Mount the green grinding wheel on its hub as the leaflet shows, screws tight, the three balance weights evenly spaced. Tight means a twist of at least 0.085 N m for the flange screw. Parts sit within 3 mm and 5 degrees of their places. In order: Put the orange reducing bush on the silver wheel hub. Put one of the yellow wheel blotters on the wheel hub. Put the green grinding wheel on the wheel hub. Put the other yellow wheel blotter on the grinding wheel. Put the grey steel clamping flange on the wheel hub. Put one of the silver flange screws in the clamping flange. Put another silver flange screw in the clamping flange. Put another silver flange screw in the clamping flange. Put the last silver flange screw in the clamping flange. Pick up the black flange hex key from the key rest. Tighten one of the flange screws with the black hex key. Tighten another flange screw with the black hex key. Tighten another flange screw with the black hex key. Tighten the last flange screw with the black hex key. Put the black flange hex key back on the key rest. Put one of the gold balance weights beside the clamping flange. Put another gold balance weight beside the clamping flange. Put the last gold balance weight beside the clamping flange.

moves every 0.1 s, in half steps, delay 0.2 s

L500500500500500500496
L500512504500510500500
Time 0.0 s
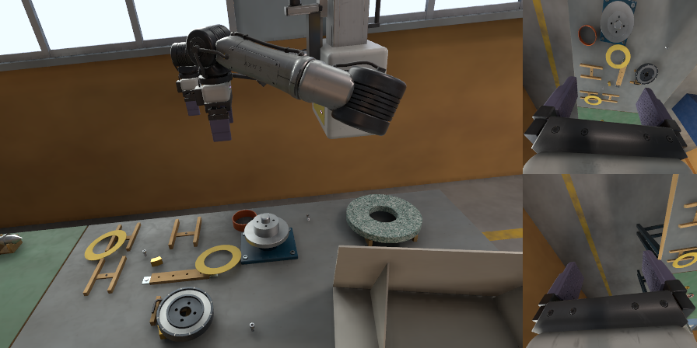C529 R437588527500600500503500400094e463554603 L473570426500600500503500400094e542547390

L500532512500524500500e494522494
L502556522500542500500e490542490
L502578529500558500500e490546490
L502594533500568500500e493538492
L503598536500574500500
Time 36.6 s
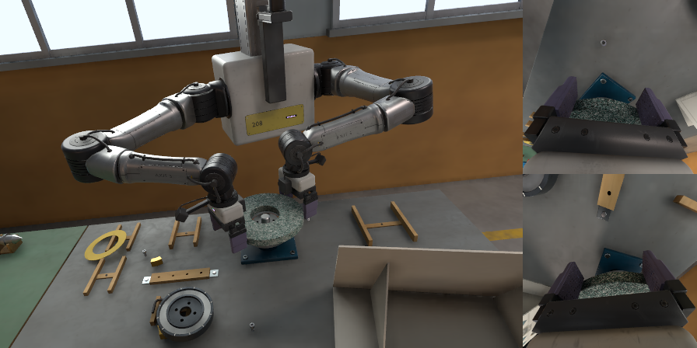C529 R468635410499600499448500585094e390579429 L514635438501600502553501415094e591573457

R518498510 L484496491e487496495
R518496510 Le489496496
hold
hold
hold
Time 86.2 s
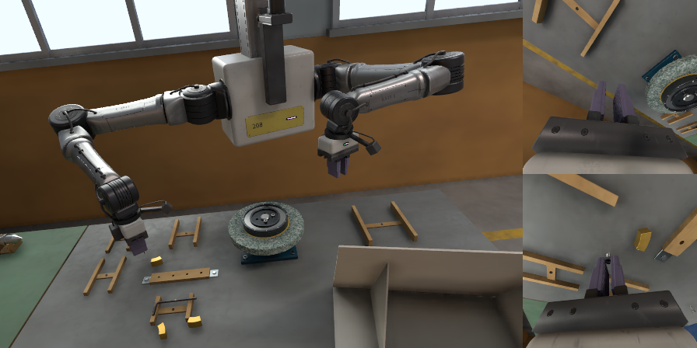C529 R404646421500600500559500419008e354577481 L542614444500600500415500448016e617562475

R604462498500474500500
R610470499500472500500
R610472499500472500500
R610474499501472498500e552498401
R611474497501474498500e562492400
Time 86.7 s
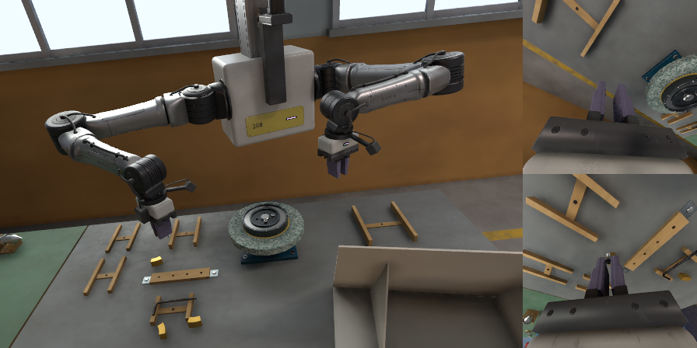C529 R426636421500600500574500433008e359578467 L542614444500600500415500448016e617562475

R611474497500474500500e570488399
R610474499500472500500
R610472499500472500500
R610472499501474498500
R608476498501474498500
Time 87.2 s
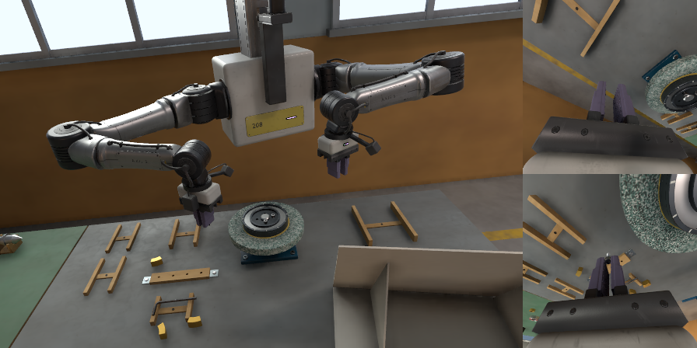C529 R456629421500600500589500454008e377577440 L542615444500600500415500448016e617562475

R604482498500474500500e596488434
R579500498500480500500e574492454
R550516500500488500500
R520518502
R504510500
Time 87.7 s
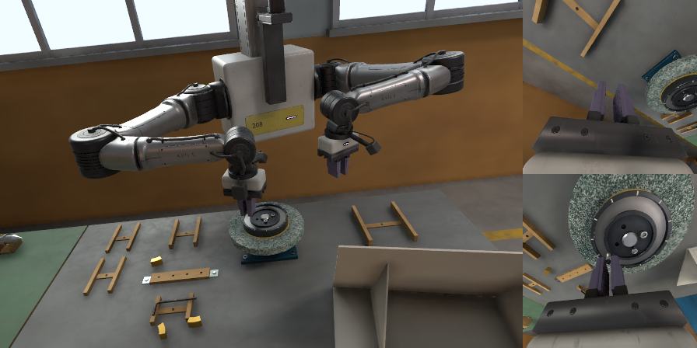C529 R483624420500600500597500475008e401574422 L542614444501600500415500448016e617561475

hold
hold
R500500500
hold
hold
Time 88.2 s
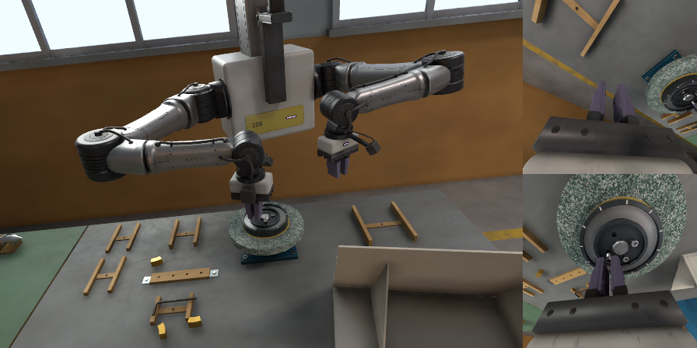C529 R485626420500600500597500477008e404575420 L542614444500600500415500448016e617561475

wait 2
R499506502498500499500
R499510502
R499512502
R500510500
R500512500
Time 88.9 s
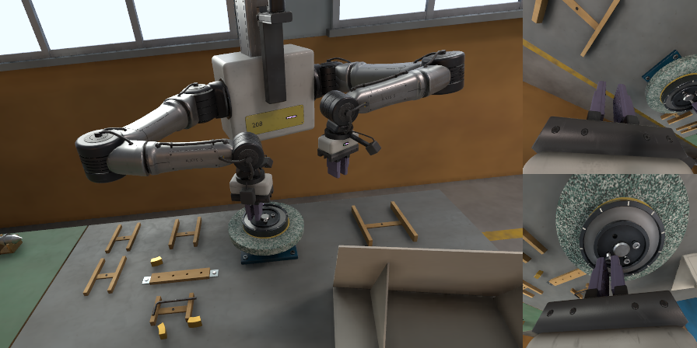C529 R485628421500600499597500477008e404576421 L542614444500600500415500448016e617561475

R500512500
R500508500
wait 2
R498502499500500500510
R498502499500500500508
hold
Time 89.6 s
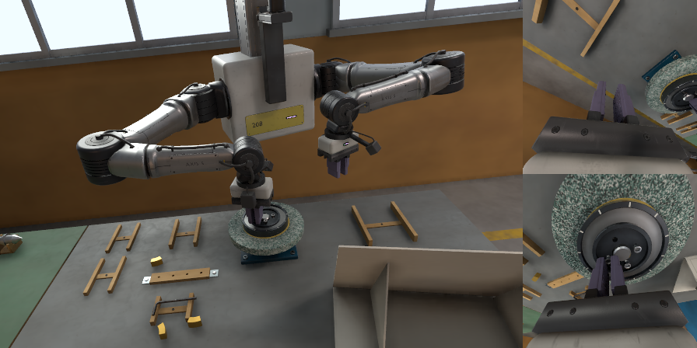C529 R485630421500600499597500477008e404577421 L542614444500600500415500448016e617561475

hold
hold
R502502501
R502492501
R502472501
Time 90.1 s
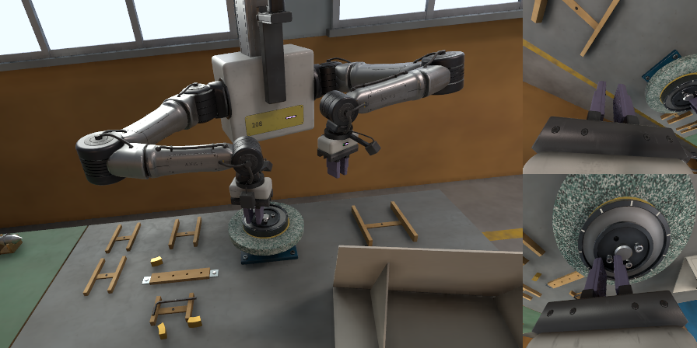C529 R485630420500600500597500477015e403577421 L542615444500600500415500448016e617561475

R502456501
R500452500
R498464499
R500482500
hold
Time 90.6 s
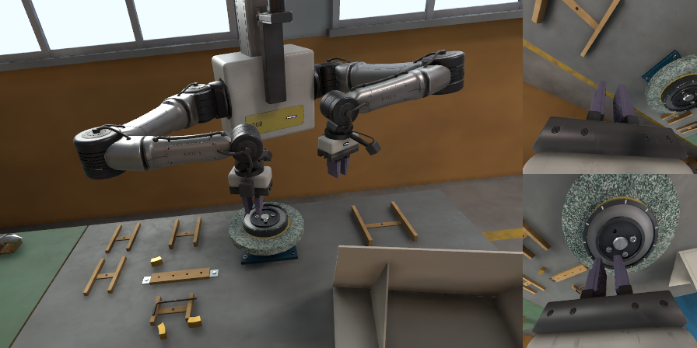C529 R485621421500600499597499477016e403573421 L542614444500600500415500448016e617561475

hold
hold
R481504485500486500504
R460508469500470500500
R438512454500456500500
R425516445500446500500
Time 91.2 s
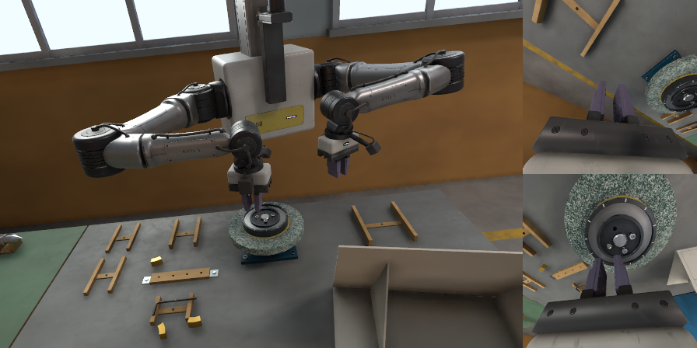C529 R483621419500600500599499483016e400574423 L542614444500600500415500448016e617561475

R417518438500440500500
R417516436500438500500e446502541 Le500502500
R417516436499436502500e452502537
R415516435497436501500e460502535
R414516436500436500500
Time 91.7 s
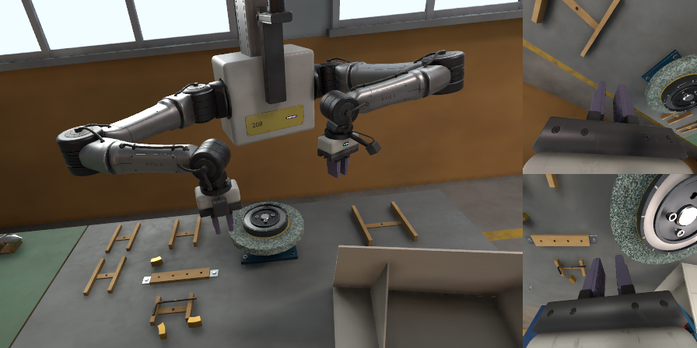C529 R462625403501600500594499534020e385576433 L542615444500600500415500448016e617562475

R414516436500434500500
R415518435499434502500
R415516435497436501500
R415516435497436501500
R415518435499436502500
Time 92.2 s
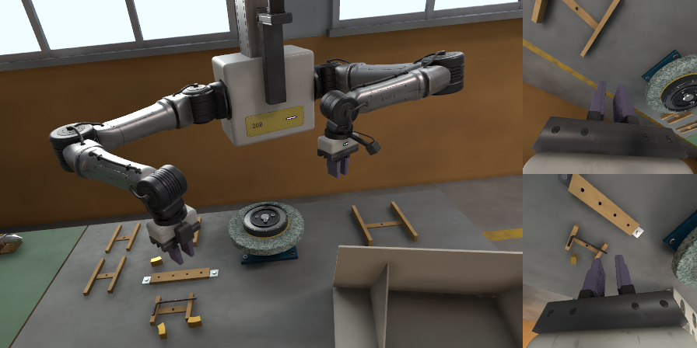C529 R442629388501600500563499577020e378577439 L542614444500600500415500448016e617562475

R415518435499436502500
R418516434500436500500e506500494
R417516436500436500500e511498488
R418516434497436501500
R418518434497434501500
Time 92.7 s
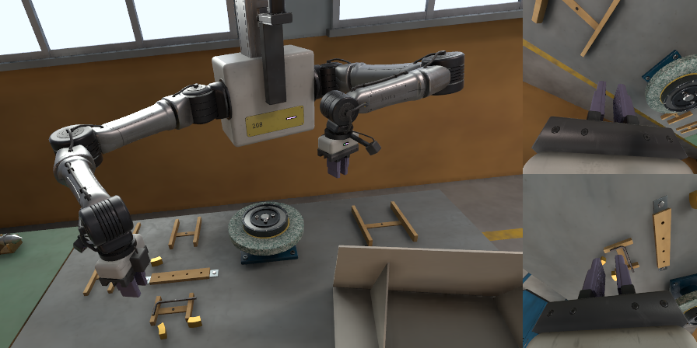C529 R419633371501600501510499599020e377579440 L542614444500600500415500448016e617562475

R418518434499434502500
R419520435499438502500
R425524441497442501500
R448532458497456501500
R472538476499474502500
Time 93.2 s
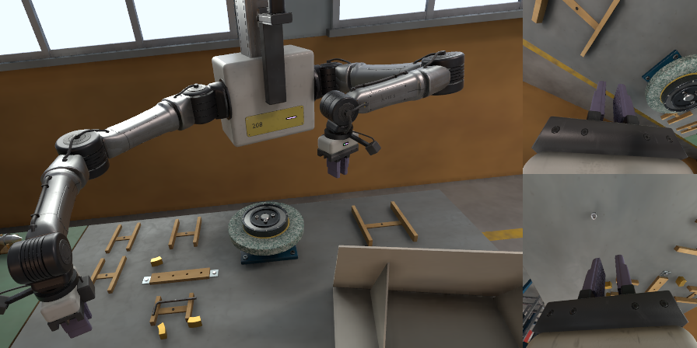C529 R397638353500600501454499589020e385581433 L542614444500600500415500448016e617562475

R492528489500488500500
R500512496
R501502498
hold
hold
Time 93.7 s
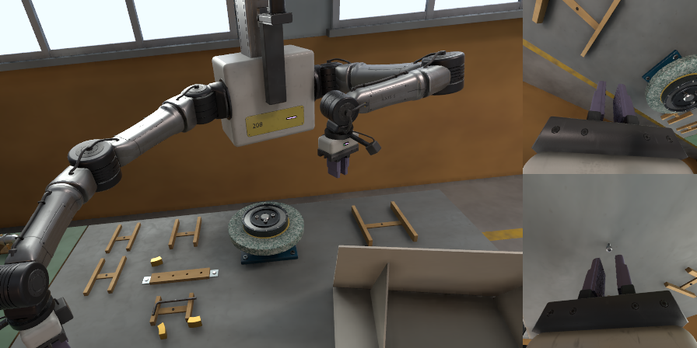C529 R389645347501600500435500576020e392585428 L542614444500600500415500448016e617562475

hold
hold
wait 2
R499516502
R499530502
R501532503
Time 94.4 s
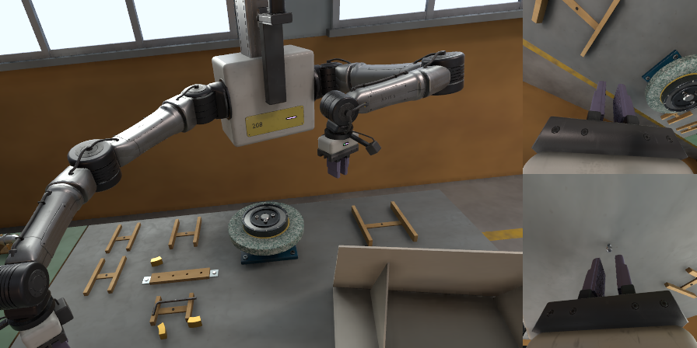C529 R389645347500600500435500576020e392585428 L542614444500600500415500448016e617562475

R502524501
R501518498
R499512497
R501506498
hold
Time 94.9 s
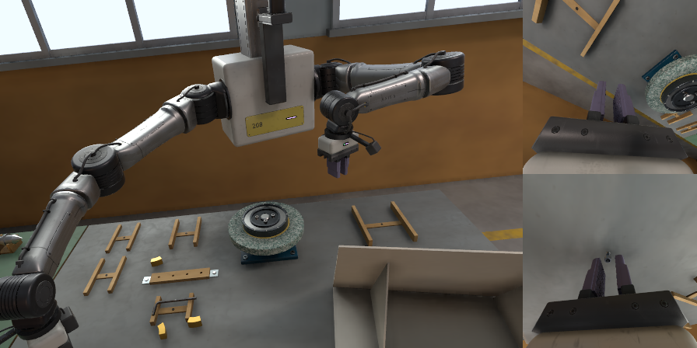C529 R389652348500600500435500576020e394589427 L542614444500600500415500448016e617562475

hold
R500500500499500502480
hold
hold
hold
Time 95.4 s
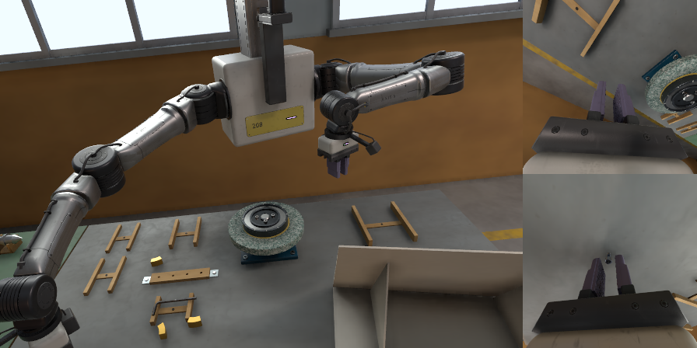C529 R389652347500600500435500576020e394589427 L542614444500600500415500448016e617562475

hold
hold
R499502502
hold
hold
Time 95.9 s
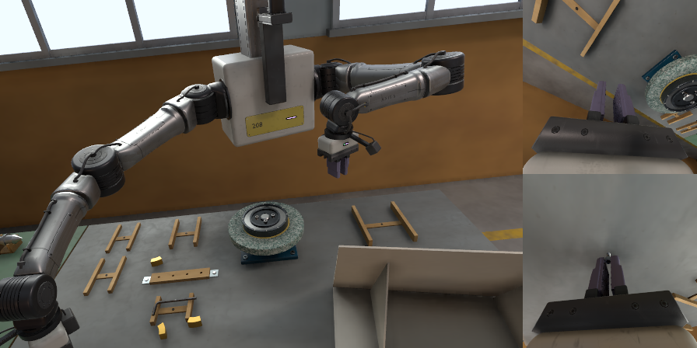C529 R389652347500600500435500576008e394589427 L542614444500600500415500448016e617562475

hold
R500482500
R502462501e490474506
R511438509500492500500e473460515
R523426520501484498500
R547436540501474498500
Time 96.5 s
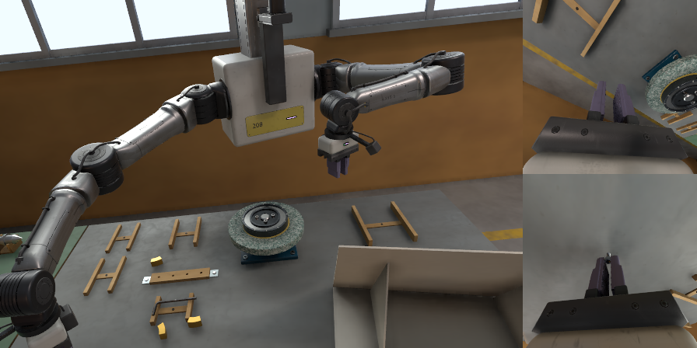C529 R389649348500600500435500576008e392587428 L542614444500600500415500448016e617562475

R567458557500466500500
R580474567500462500500
R583482569501460498500
R583486569501460498500
R583488569503460499500e480490519
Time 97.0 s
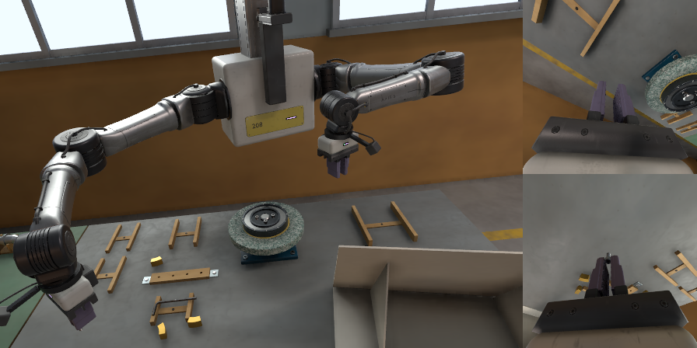C529 R402635359499600499418500558008e380579437 L542614444500600500415500448016e617562475

R583488569503460499500
R583488569501462498500
R583488569501462498500
R583488569500460500500
R584488567502460501500
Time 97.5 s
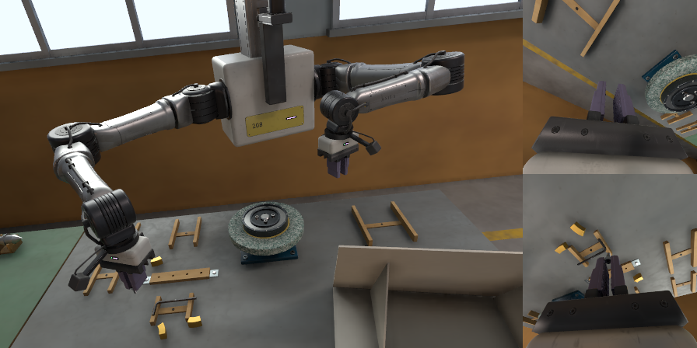C529 R424631377500600499403500525008e375578442 L542614444500600500415500448016e617562475

R584488567503462499500
R584488567501462498500e518492480
R583488569501460498500e521492475
R583488569500460500500e529494473
R583490569502460501500e535494467
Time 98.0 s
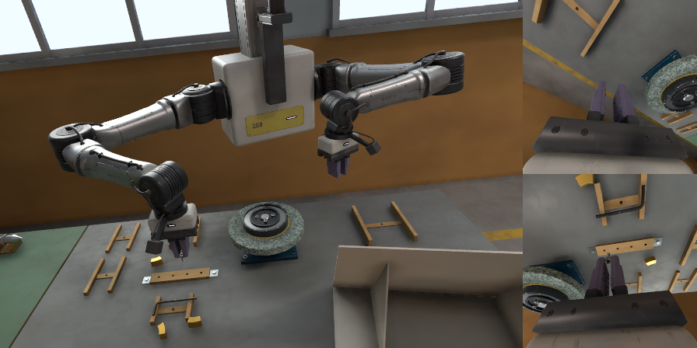C529 R446628395500600499401500490008e377577440 L542614444500600500415500448016e617561475

R584486567501460498500
R584486567501462498500
R581488568500462500500
R581490568502462501500
R580492567503462499500
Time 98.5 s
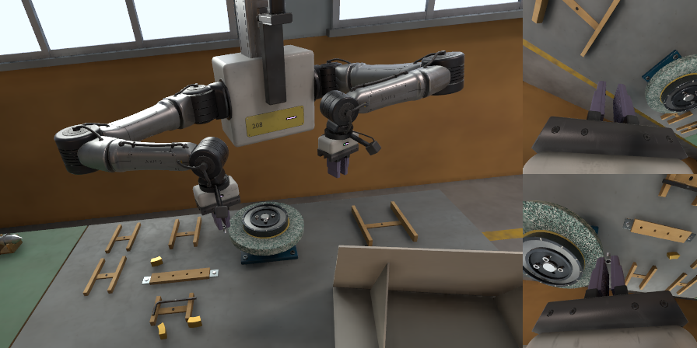C529 R467624413500600499411500455008e387575431 L542614444500600500415500448016e617562475

R577496563501464498500e576494457
R556510547500474500500e559494468
R533522527500484500500e536508481
R514520512e516514493
Re504502497
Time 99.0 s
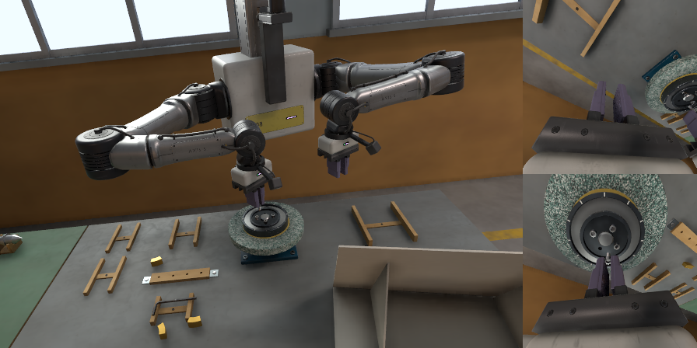C529 R488625430500600500430500429008e407575419 L542615444500600500415500448016e617562475

R498504499
hold
hold
hold
hold
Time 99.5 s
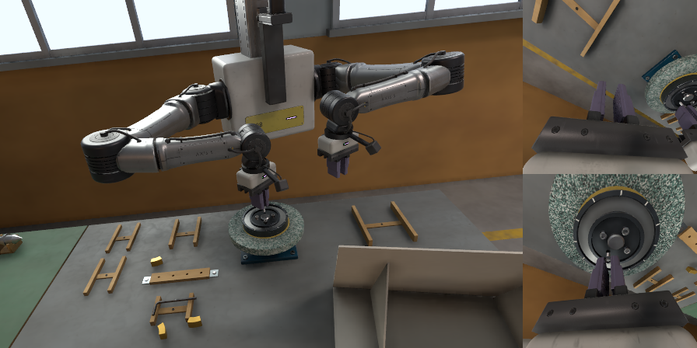C529 R489626431500600500431500427008e408576419 L542614444500600500415500448016e617562475

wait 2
R503504499
R503508499501500503500
R502510501
R500510500
R500512500
R500512500
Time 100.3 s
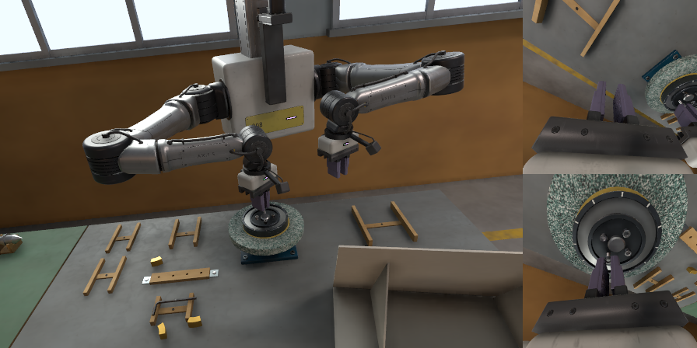C529 R489628431499600500431499427008e409576418 L542614444500600500415500448016e617562475

R500508500
hold
hold
R500500500500500500510
R500500500500500500508
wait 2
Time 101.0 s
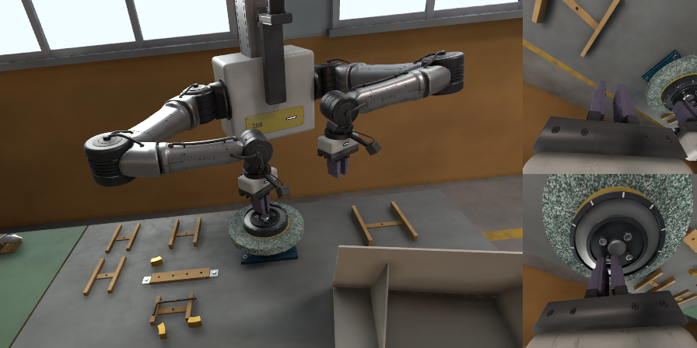C529 R489630431499600500431499427008e409578418 L542614444500600500415500448016e617562475

hold
hold
R500496500
R500480500
R500464500
R500454500
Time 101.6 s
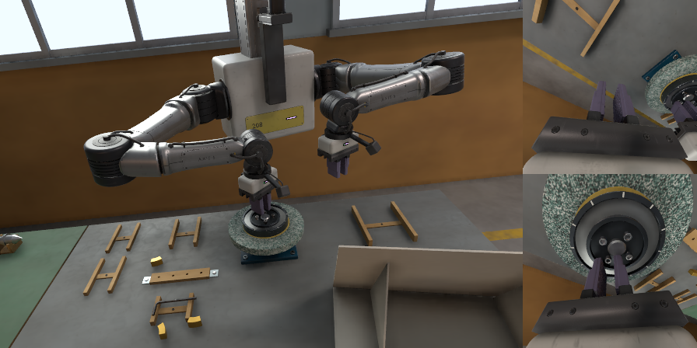C529 R489630431499600500431499427016e409577418 L542614444500600500415500448016e617562475

R500456500
R500472500
hold
hold
hold
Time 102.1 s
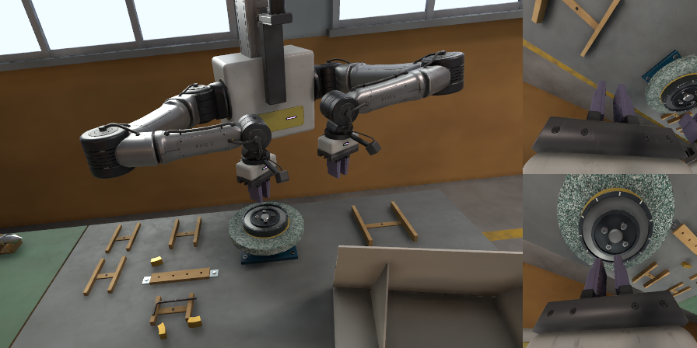C529 R489620431499600500431499427016e409572418 L542614444500600500415500448016e617562475

R500486500
R500472500
R500464500
R500466500
R500478500
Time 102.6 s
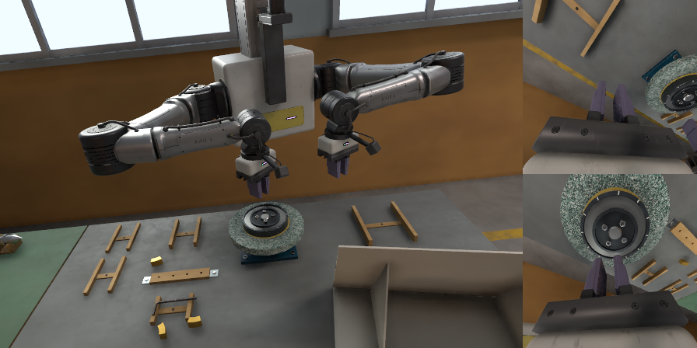C529 R489616431499600500431499427016e409571419 L542614444500600500415500448016e617562475

hold
hold
hold
B500500495
B500500481
B500500463
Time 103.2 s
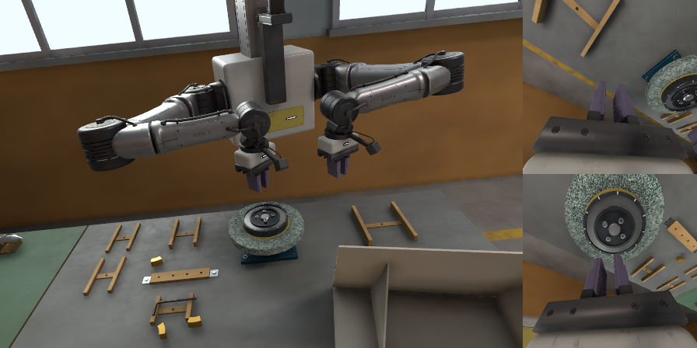C529 R489612431499600500431499427016e409569419 L542614444500600500415500448016e617562475

B500500448
B500500443
B500500448
B500500462
B500500481
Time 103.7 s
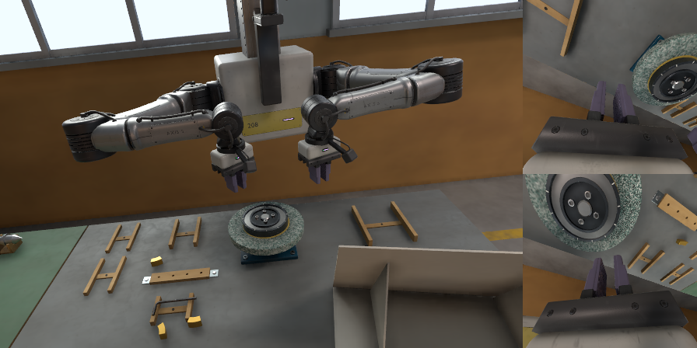C529 R471612434499600500420499441016e390569436 L525614437500600500407500463016e605562455

hold
hold
hold
hold
hold
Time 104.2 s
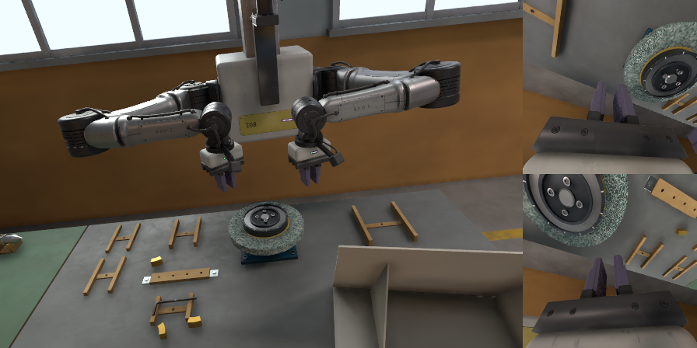C529 R468612435499600500418500443016e386569440 L523614436500600500406500466016e602562451

hold
hold
R494506490500528500504
R488512477500558500500
R484514471500578500500
R483516468500586500500
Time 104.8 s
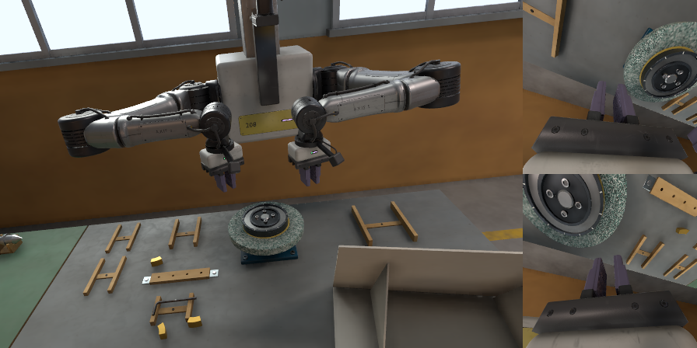C529 R467613434499600500414499449016e386569440 L523614436500600500406500466016e602562451

R482518467500590500500e488502509
R482518467500590500500
R482516467498590499500
R482516467499588502500
R483516468499588502500
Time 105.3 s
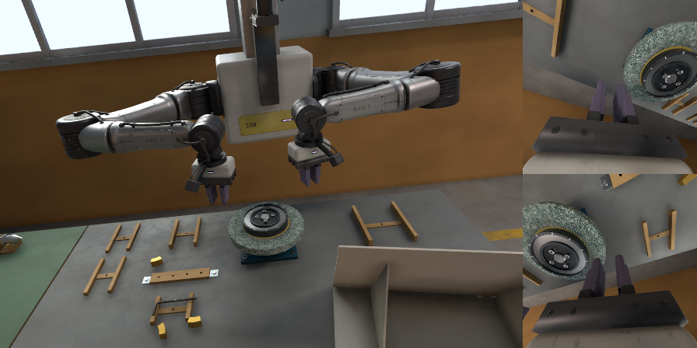C529 R463617426500600501403500525020e383571442 L522615436500600500406500466016e602562451

R483516468500590500500e495504504
R482518467498590499500e492500507
R482516467498590499500
R482516467500590500500
R483516465500588500500
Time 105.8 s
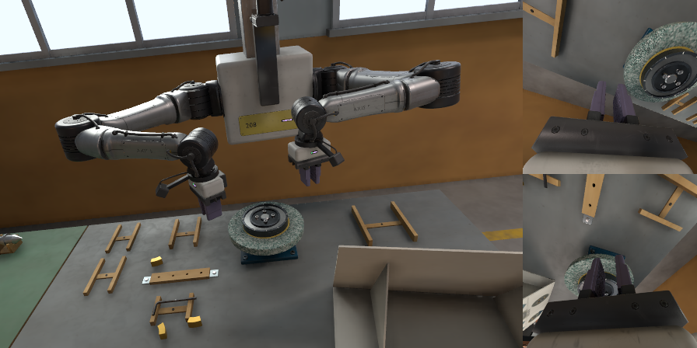C529 R458622417500600500452500588020e381572444 L522614436500600500406500466016e602562451

R483518465500588500500
R483518468500590500500
R483516468499590502500e497502501
R482516467499590502500e504500497
R482518467500590500500e504504497
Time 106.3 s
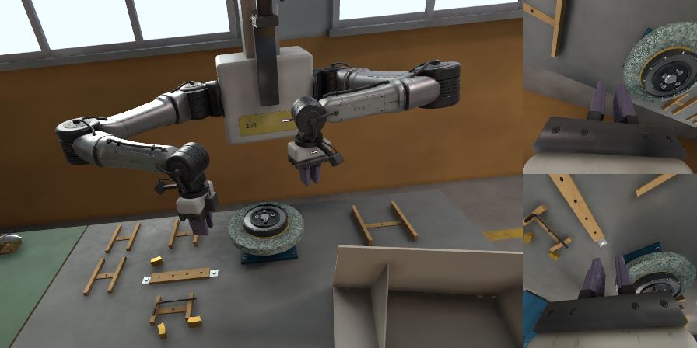C529 R453626408500600500532500595020e380575444 L522614436500600500406500466016e602562451

R482518467500588500500e501510498
R483516468500588500500e501508498
R483516468500590500500e505506496
R482518467500590500500
R482516467497590501500
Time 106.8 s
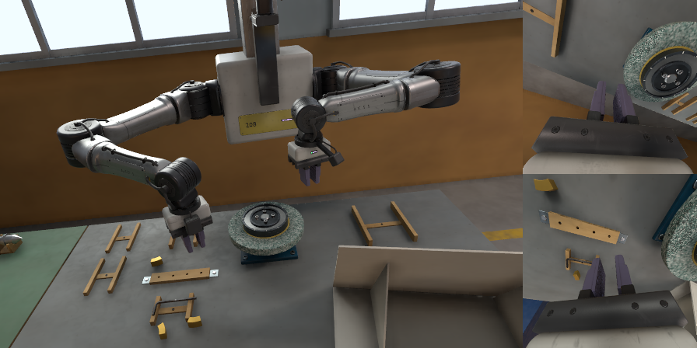C529 R449631399500600500591500541020e381577444 L522614436500600500406500466016e602562451

R482516467497588501500
R482518467500590500500
R482518467500590500500e508502493
R483518468500588500500
R483518468498588499500
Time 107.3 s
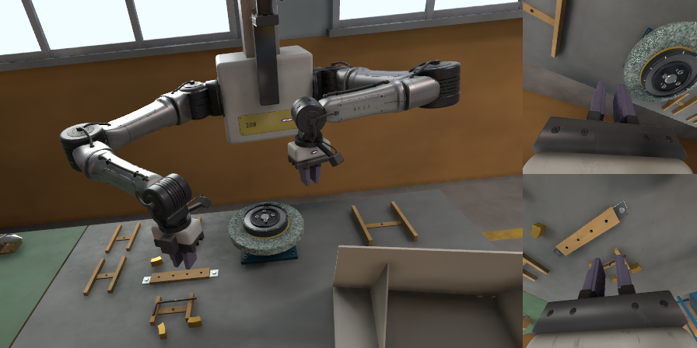C529 R444635390500600500592500460020e382580443 L522614436500600500406500466016e602562451

R484520471500590500500
R483522472500588500500
R487524474500580500500
R492528482500556500500e506506497
R496528491497530501500
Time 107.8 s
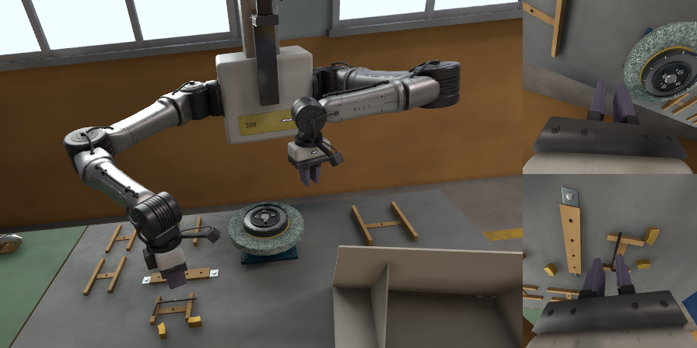C529 R439641382500600500534500406020e384582441 L522614436500600500406500466016e602562451

R497520496499512502500
R498510499500504500500
hold
hold
hold
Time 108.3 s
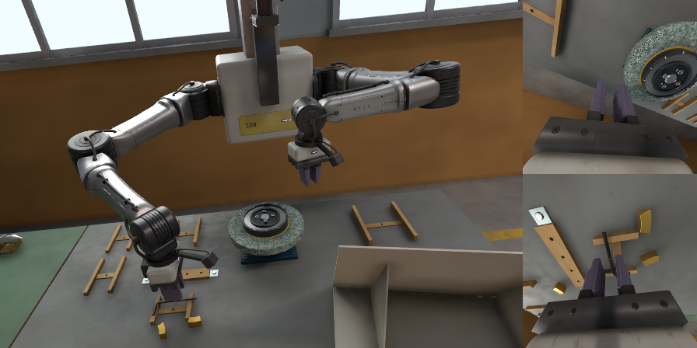C529 R438646380500600500506500400020e386584440 L522614436500600500406500466016e602562451

hold
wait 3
R502516501501500498500
R504530502502500496500
R504532502502500496500
R502524501
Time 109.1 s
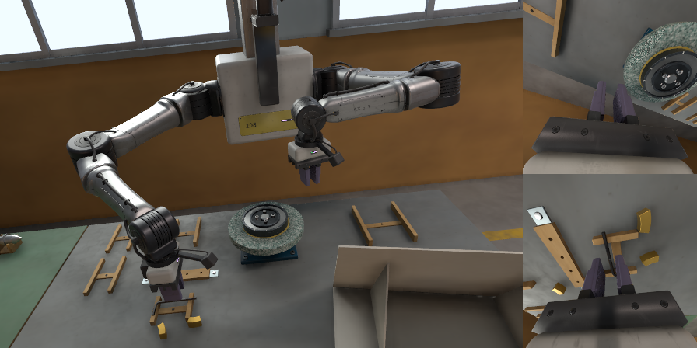C529 R438647379500600500506500400020e386585440 L522614436500600500406500466016e602562451

R500518500
R500512500
R500506500
hold
hold
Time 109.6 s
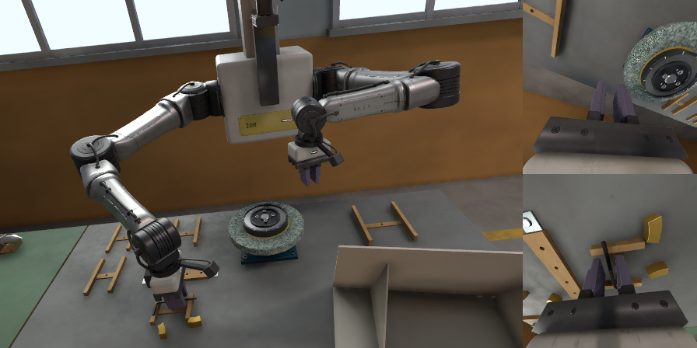C529 R438654380502600501506501400020e386588440 L522614436500600500406500466016e602562451

R500500500500500500480
hold
hold
hold
hold
hold
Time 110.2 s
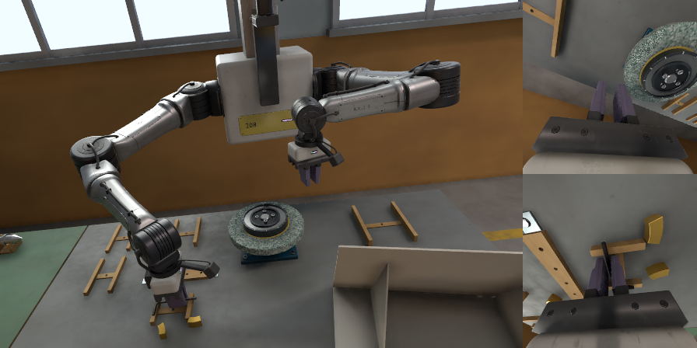C529 R438654380502600501506501400006e386588440 L522614436500600500406500466016e602562451

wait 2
R500480500 L497496496498502504506
R502462501500498500500 L494492494498502508500
R507454504498480504500 L493490492496502511500
R512460511499460511500 L491486488494504515500
R523462520496438516500e506470494 L489484487495506518500
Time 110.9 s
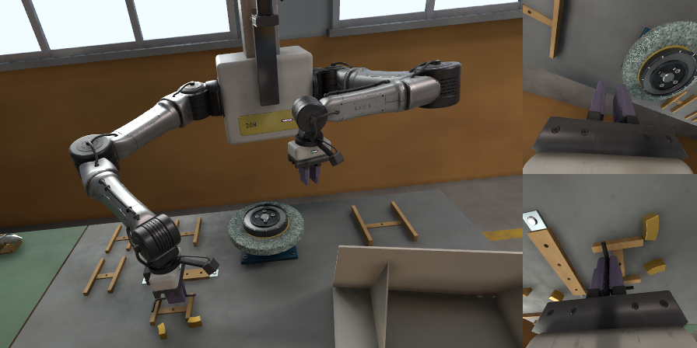C529 R439650380502600501506501400005e386586440 L522614436498600499406498467016e603562452

R533464527495424518500e509470491 L487482486495506522500
R538468530490418518500e505476496 L485478482493506526500
R542472532488416518500e505476496 L483474481492508527500
R544474531485416515500 L481472480491508529500
R545474530483416511500 L479472479492508530500
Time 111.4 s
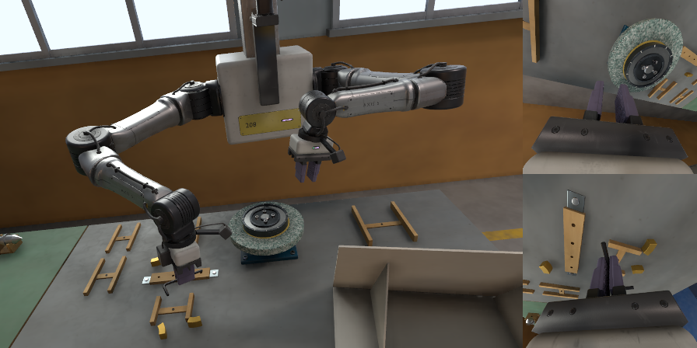C529 R445640385490599493559500419005e387580439 L519609432480598494406479472022e607564454

R544474531482416508500 L480472478492508532500
R546474532480416507500e492484507 L478472478493510533500
R549476532480416503500e488484509 L477474480494508531500
R551476533480416498500e478490515 L475476479494508531500
R552474533481416494500e480494516 L474482481495508529500
